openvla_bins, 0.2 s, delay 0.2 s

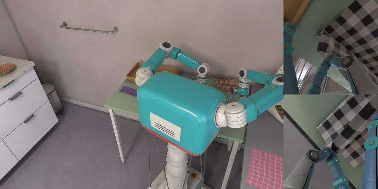R 641 65 1422, -4 92 38, 41 -33 85, 0, tips 0 -6 125, 83 0 119, 0 1 126, -76 0 122. L 400 28 1511, -4 92 38, 41 -34 85, 0, tips 0 1 122, 75 0 122, 0 -7 123, -75 0 122. Base. Camera 1095, -9 -78 -62

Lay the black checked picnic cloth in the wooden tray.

133 129 140 119 126 132 0 128 128 128 128 128 128 128 128 128 128 128 128 132 129 139 121 126 132 1 128 128 128 128 128 128 128 128 128 128 128 128 128 128 128
